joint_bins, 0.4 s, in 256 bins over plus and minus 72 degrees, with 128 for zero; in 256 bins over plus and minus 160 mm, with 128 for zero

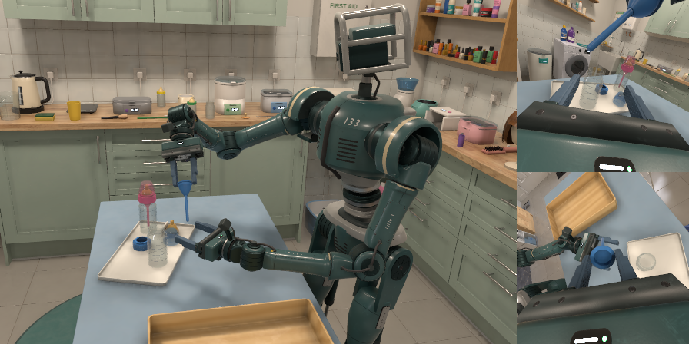R joints 54 36 -31 95 -96 87 -14, 533 -138 275, 21 66 -72, 84 -50 -20, 43. L joints 21 4 -33 78 -78 29 -82, 539 -94 136, 49 -87 4, -87 -49 6, 80. Torso joints 492. Base. Camera 990 1018 774, -48 -80 -35, -86 50 4

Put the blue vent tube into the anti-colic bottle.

145 122 114 113 116 143 142 90 138 122 112 114 77 107 176 186 128 128 128 128
